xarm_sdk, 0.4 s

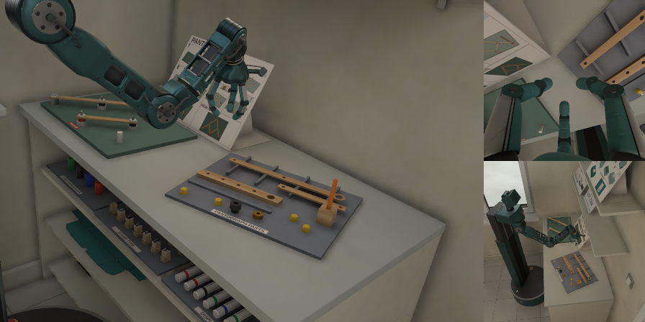R 544 227 933, 0 0 -100, -48 -88 0, 45, tips 0 -31 153, 27 15 153, -27 15 153. Base. Camera 163 -1002 1393, 31 85 -43, 95 -28 12
arm.set_servo_cartesian([544.2, 226.8, 933.0, -179.9, 0.3, -28.7])
arm.set_gripper_position(260)
arm.move_thumb(0.0, -31.1, 152.7)
arm.move_index(26.8, 15.5, 152.8)
arm.move_middle(-26.6, 15.3, 152.7)
base.move(0.0, 0.0, 0.0)

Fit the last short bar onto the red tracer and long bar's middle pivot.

arm.set_servo_cartesian([589.9, 138.6, 933.5, -180.1, 0.1, -34.3])
arm.move_thumb(0.0, -31.2, 152.7)
arm.move_index(26.7, 15.8, 152.8)
arm.move_middle(-26.5, 15.7, 152.7)
base.move(-0.1, 0.0, 0.0)
